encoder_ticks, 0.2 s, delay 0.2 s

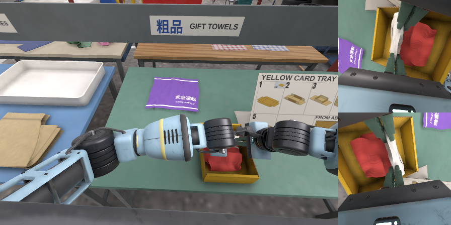R joints 95 63 -104 124 46 -53 -16, 453 -242 897, 46 19 -87, 88 1 47, 4. L joints 74 -5 -80 86 -150 82 172, 455 -160 896, 45 -24 -86, -89 0 -46, 4. Torso joints 477. Base. Camera 142 4 1396, 66 3 -75, 5 -100 0
3129,2763,866,3463,2574,1445,1860,4,2890,1989,1135,3030,344,2986,4008,4,477,0,0,2048

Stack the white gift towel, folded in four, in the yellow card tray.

3099,2774,853,3489,2531,1446,1890,0,2835,1990,1138,3059,295,3005,4013,0,477,0,0,2048
